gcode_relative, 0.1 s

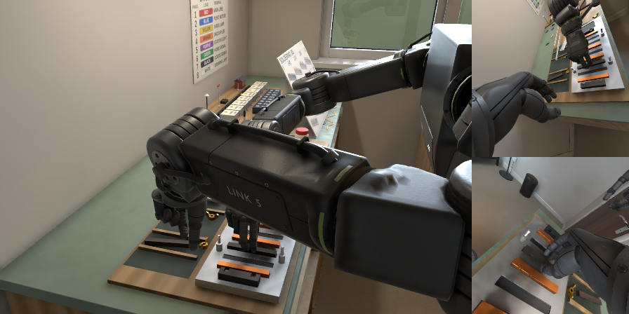R 409 121 49, -1 0 -100, 0 100 0, 15, tips 12 26 104, 20 54 105, 5 53 105, -9 36 47, -19 35 42. L 452 304 173, 0 0 -100, -57 82 0, 19, tips 13 -24 104, 20 -55 105, 6 -55 105, -8 -33 55, -18 -33 50. Base. Camera 248 750 514, 27 -87 -41, -96 -30 0

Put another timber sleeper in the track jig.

T1 G91 G1 X4.4 Y-17.5 Z7.7 A0.0 B0.0 C0.0 S20.1
T1 M100 (ring) 0.0 -2.0 4.0
T1 M100 (little) 1.0 -1.0 3.0
T2 G91 G1 X0.0 Y0.0 Z0.0 A0.0 B0.0 C0.0 S18.2
